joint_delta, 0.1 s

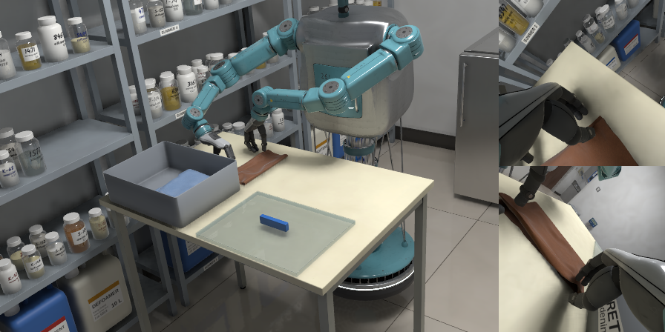R joints 59 48 -66 69 122 -61 -97, 524 -241 28, 17 24 -96, -3 97 24, 26, tips 15 27 125, 21 67 125, 4 68 125. L joints 69 -23 -92 63 60 -64 -3, 337 -233 29, 6 25 -97, -1 97 25, 26, tips 15 -26 125, 21 -67 126, 4 -68 126. Torso joints 300. Base. Camera 1858 1116 953, -66 -61 -44, -63 76 -12

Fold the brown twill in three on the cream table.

R521518469514500510513501t500499500i500500500m500499500 L496495504491502513489501t500500500i500501500m500499500 B500500500
